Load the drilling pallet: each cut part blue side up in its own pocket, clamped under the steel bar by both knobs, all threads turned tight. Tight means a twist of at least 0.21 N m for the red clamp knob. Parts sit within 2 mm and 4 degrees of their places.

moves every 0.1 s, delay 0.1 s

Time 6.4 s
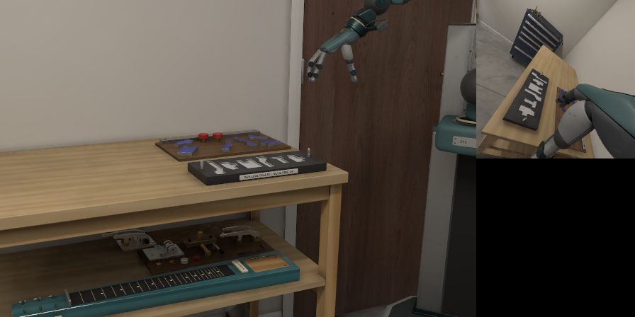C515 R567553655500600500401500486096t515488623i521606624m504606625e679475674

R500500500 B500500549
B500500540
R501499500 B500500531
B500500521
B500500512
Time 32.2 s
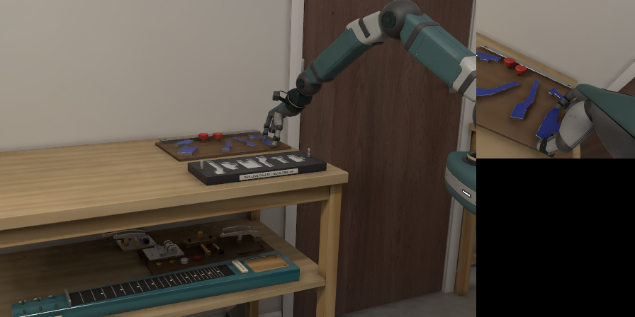C515 R525607703475596492467500594045t515506624i515589625m506544571e598512622

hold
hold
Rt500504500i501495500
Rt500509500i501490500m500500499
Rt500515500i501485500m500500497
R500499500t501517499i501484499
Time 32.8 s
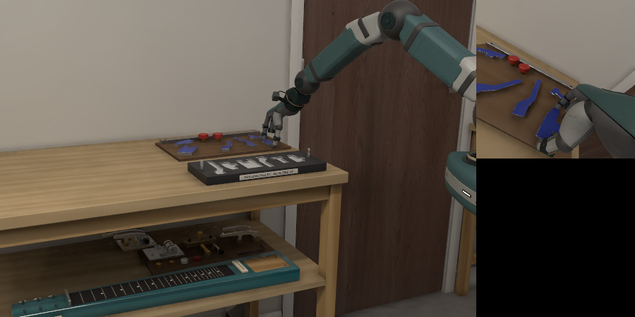C515 R525607703476597492466500594044t515507624i515587625m506544570e598512622

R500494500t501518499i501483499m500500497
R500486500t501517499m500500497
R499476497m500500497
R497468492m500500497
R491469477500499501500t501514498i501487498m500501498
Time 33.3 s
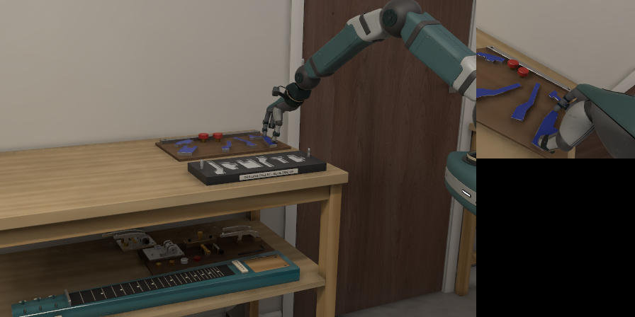C515 R525601702476597492466500594022t515521624i516573625m506544565e600507619

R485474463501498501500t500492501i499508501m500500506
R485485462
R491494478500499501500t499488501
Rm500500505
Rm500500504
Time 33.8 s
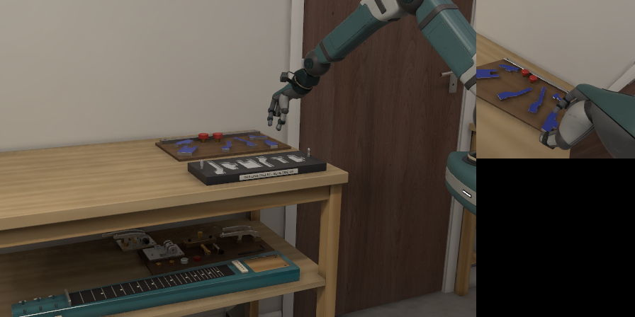C515 R528592688474596491464499593031t515515624i515579626m506544571e605497610

R502500504500500500500t500493500i500506500
R508499518500501499500t500484500i500516500
R512503531499501499500
R511514530499501499500t500489500
R508520520499500499500
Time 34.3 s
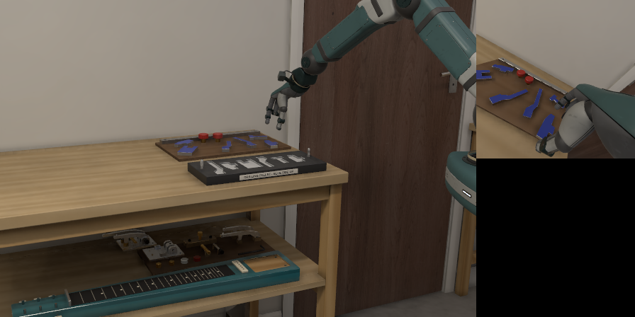C515 R526593697476597491465500594052t515501624i515594626m506544574e602503616

R505514509
hold
hold
hold
R500508499
